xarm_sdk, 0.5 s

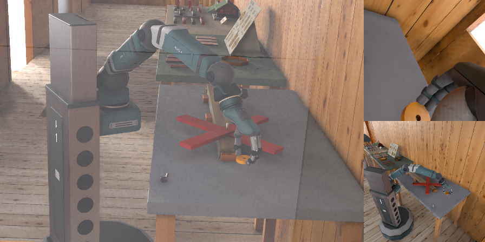R 149 -732 903, 1 0 -100, 9 -100 0, 38, tips 15 17 125, 21 70 125, 4 71 125. Base. Camera -757 -1937 1509, 47 82 -32, 87 -49 5
arm.set_servo_cartesian([148.8, -731.6, 902.7, 179.7, -0.3, 5.3])
arm.set_gripper_position(339)
arm.move_thumb(15.2, 17.1, 124.5)
arm.move_index(21.2, 70.2, 125.4)
arm.move_middle(4.2, 70.7, 125.5)
base.move(0.0, 0.0, 0.0)

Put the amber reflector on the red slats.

arm.set_servo_cartesian([187.9, -639.5, 938.8, 180.0, -0.2, 9.6])
arm.set_gripper_position(202)
arm.move_thumb(16.3, 30.1, 122.6)
arm.move_index(21.1, 61.6, 123.4)
arm.move_middle(4.3, 67.4, 124.8)
